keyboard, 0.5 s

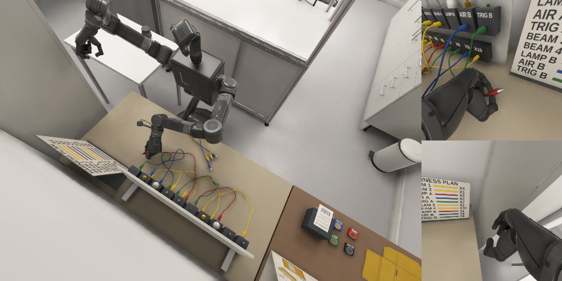R -482 703 745, 11 96 -25, -91 0 -41, 13, tips 17 27 106, 17 66 108, 6 44 74, -10 40 66, -21 39 59. L -272 1073 425, -51 85 -14, -26 0 97, 2, tips 17 -34 106, 18 -57 108, 6 -45 63, -10 -43 56, -22 -41 51. Base. Camera 1105, 8 89 44, 100 -9 0

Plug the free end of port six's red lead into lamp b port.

R> x1 L> d32 r61 w27 i1 q4 x2 thumb 1 -2 -2 index 1 3 -2
